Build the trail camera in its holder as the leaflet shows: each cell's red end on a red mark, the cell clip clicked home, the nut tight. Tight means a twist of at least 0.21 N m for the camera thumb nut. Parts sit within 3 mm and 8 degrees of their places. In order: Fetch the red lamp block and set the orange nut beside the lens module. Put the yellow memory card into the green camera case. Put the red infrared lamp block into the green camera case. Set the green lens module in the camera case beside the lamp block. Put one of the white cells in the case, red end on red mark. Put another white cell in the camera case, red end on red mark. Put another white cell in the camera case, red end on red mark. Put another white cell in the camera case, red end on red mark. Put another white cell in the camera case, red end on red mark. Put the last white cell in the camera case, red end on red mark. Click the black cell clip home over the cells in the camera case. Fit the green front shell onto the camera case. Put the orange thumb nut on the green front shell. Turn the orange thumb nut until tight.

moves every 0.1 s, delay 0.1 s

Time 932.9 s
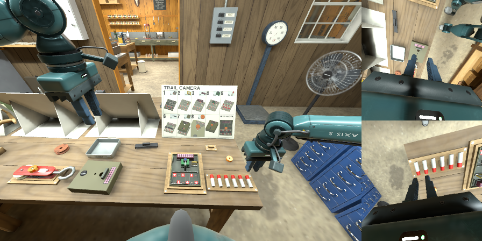C537 R570613317499600500400499501019e624531272 L441552317500600500501500400028e384513273 E500537

R503523499e501515501
R501512501
R500505500
hold
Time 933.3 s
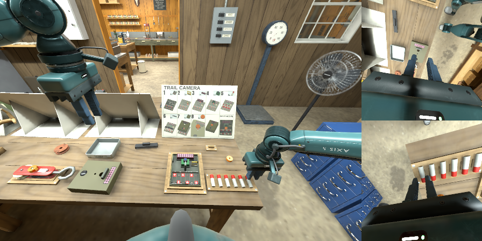C537 R573623316500600500400500501019e625537272 L441551317500600500501500400028e385512273 E500537

hold
R500500500
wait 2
R499506500500501500500
R499513500
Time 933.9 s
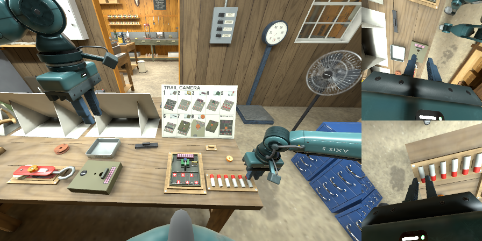C537 R573623316500600500400500501019e625537272 L442551317500600500501500400028e385512273 E500537

R499515500
R500513500
R500507500
R500502500
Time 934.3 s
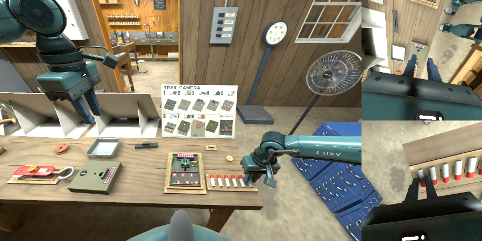C537 R572629316500600500400500502019e624539274 L442551317500600500501500400028e385512272 E500537

hold
R500500500500500501488
hold
hold
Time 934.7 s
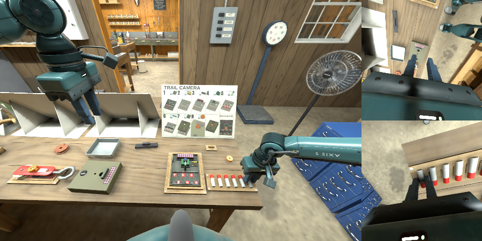C537 R572630316500600500400500502014e624540274 L442551317500600500501500400028e385512273 E500537

hold
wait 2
R500494500
R498487500500499500500
R493482500500491500500
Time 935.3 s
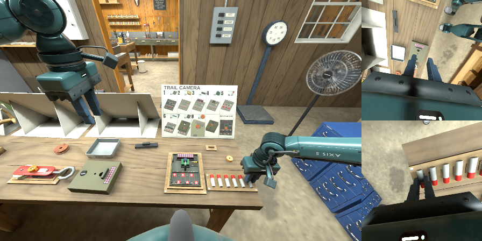C537 R572629316500600500400500502013e624539273 L441551317500600500501500400028e385512272 E500537

R487481501500481501500
R481486501500470502500
R477493501499462502500e490494515
R475498501499459502500e485495520
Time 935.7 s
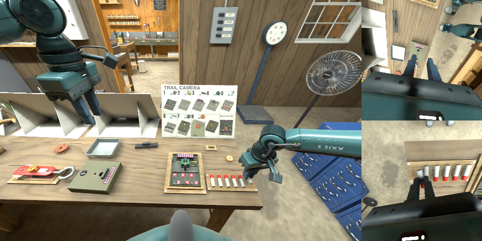C537 R567621316498600500403498474013e623537275 L441551317500600500501500400028e385512273 E500537

R474500501499458502500e483497521
R474501500499458502500
R474500501499458502500
R474500500498458501500
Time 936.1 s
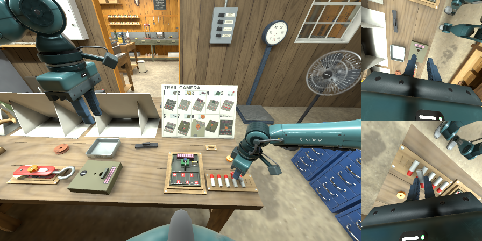C537 R556621316497600496438495422013e616536284 L441551317500600500501500400028e385512272 E500537

R475500500498458500500
R475500500498458500500e475497521
R475499501498457500500
R475499501498457500500
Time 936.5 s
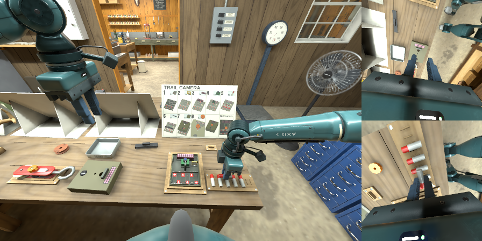C537 R544621316501600491498491400013e606535293 L442551317500600500501500400028e385512273 E500537

R475500501498458500500
R476500502498458499500
R476500502499458498500
R476500502499458498500e469497514
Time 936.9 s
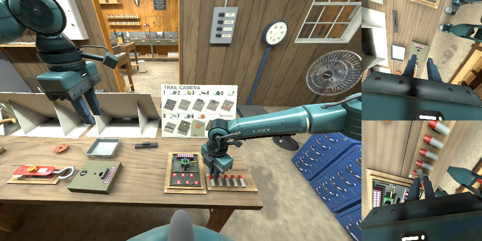C537 R533621317508599490559487420013e594536301 L441551317500600500501500400028e385512273 E500537

R475500502499458498500
R476500503500459498500
R478501502500463498500
R485502502500475499500
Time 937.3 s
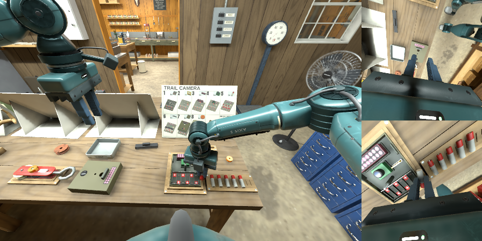C537 R522621318516599497595484472013e580536306 L442552317500600500501500400028e385513273 E500537

R493504501500487500500
R498504501500495500500
hold
R500500500500500500500
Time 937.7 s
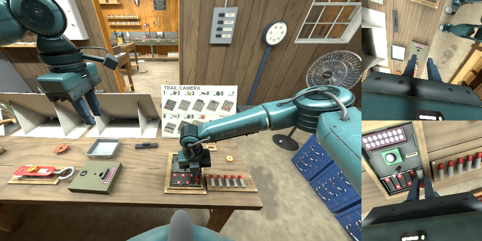C537 R518623319517598501598483497013e575537307 L441552317500600500501500400028e385513273 E500537

hold
hold
R499503498499500500500
R499506497499499499500
R499508498
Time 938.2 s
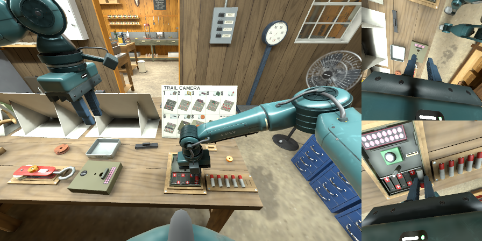C537 R518624318518598500598482497013e575537307 L441552317500600500501500400028e385513273 E500537

R500509500
R500509500
R500508500
hold
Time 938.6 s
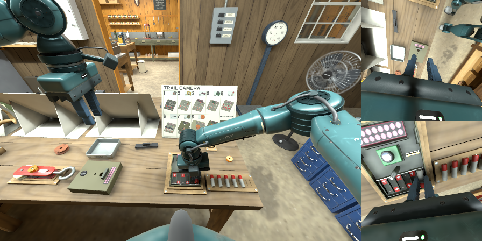C537 R518627318518598500598482498013e574540308 L441552317500600500501500400028e385513273 E500537

R500501500
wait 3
R500500500500500500510
R500500500500500500505
hold
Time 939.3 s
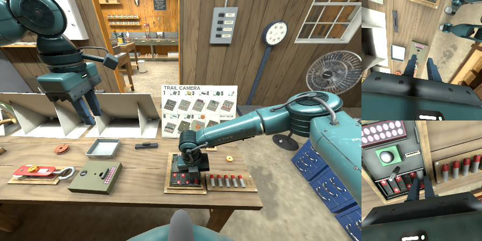C537 R518628318518598500598482498016e574540308 L441552317500600500501500400028e385513273 E500537

hold
hold
hold
R500497500
R500492500
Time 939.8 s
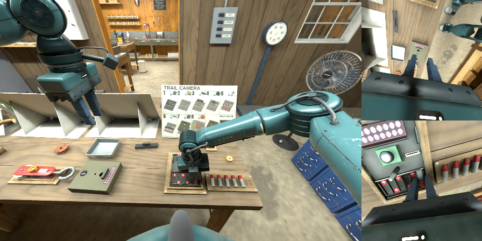C537 R518628318518598500598482498018e574540308 L441552317500600500501500400028e385513273 E500537

R506488499500500502500
R518489499500500506500
R528493498500500509500
R534498497500500510500e550497480
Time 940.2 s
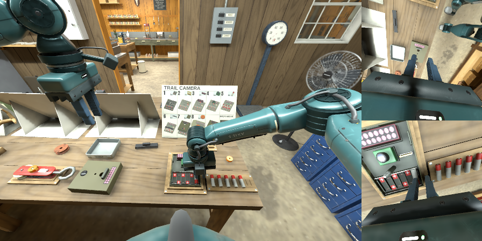C537 R523624318512599500599488498018e581538306 L442552317500600500501500400028e385513273 E500537

R530501497500500509500e542497480
R520501498500500506500
R511501499500500503500
hold
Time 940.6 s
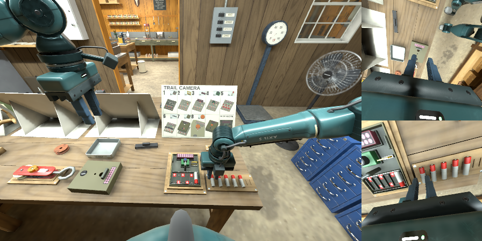C537 R534623316501600500600499498018e598536298 L442551317500600500501500400028e385512273 E500537

R501500500
hold
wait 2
R500503500
R500507500
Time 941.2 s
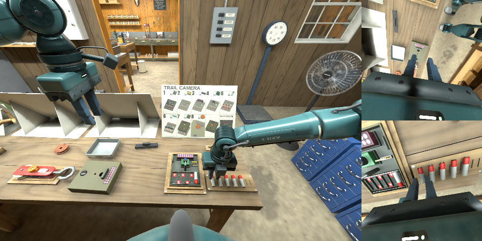C537 R535624316500600500600500498018e600537297 L441552317500600500501500400028e385513273 E500537

R500512500499500501500
R500514500
R500512500
R500509499
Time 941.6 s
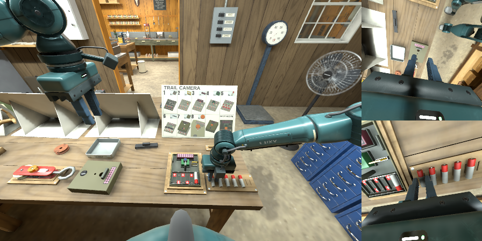C537 R535629316500600499600500498018e599539298 L441552317500600500501500400028e385513273 E500537

hold
R500501500
R500500500500500500488
hold
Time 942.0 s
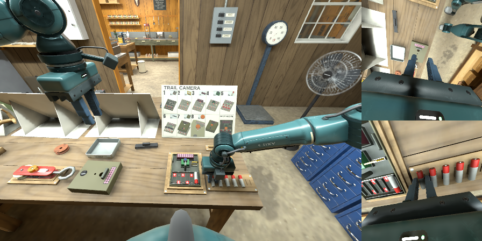C537 R535630316499600499600501498017e599541298 L441552317500600500501500400028e385512273 E500537

hold
hold
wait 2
R500495500
R499489500
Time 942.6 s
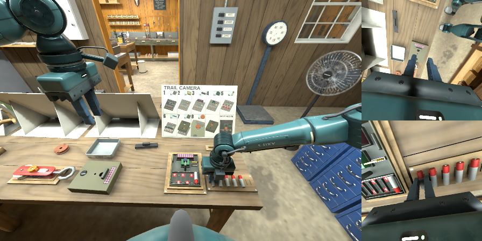C537 R535630316500600499600500498013e599541298 L441552317500600500501500400028e385512273 E500537

R493481501500500498500
R484477501500500496500
R472484502500500491500
R462493503499500488500
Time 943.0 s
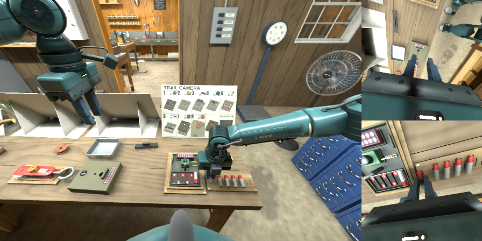C537 R530622317504600500600496498013e596537300 L441551317500600500501500400028e385512273 E500537

R461498504499500488500
R468500503499500490500
R480502501500500494500
R491504500
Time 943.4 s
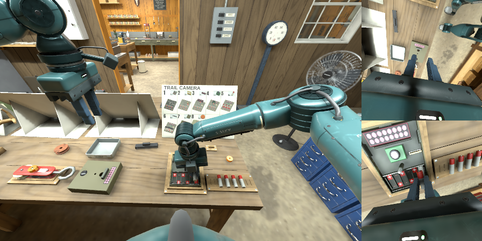C537 R515621318521598498598479498013e572537308 L442552317500600500501500400028e385512273 E500537

R497504501
hold
R500500500
hold
hold
